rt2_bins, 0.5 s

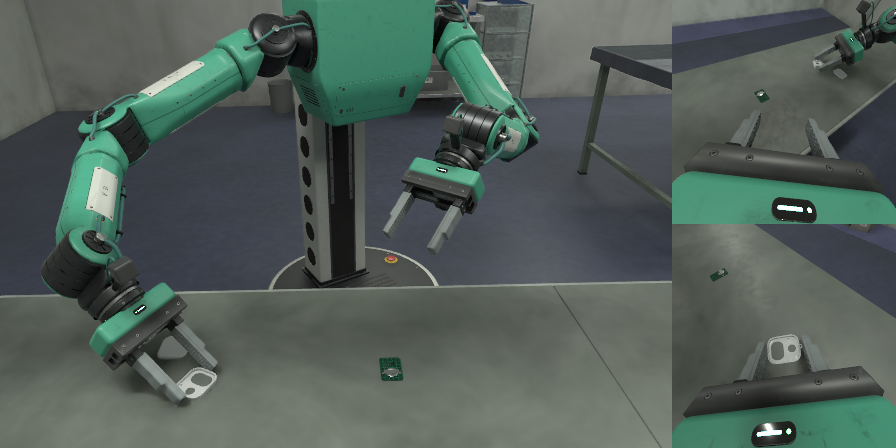R 671 -623 15, 64 44 -63, 56 -83 0, 51. L 672 -282 124, 29 -77 -57, -94 -35 0, 66. Camera 1183 -674 483, -78 41 -47, 48 88 -3

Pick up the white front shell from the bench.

0 129 139 153 134 131 125 159 128 128 128 128 128 128 101
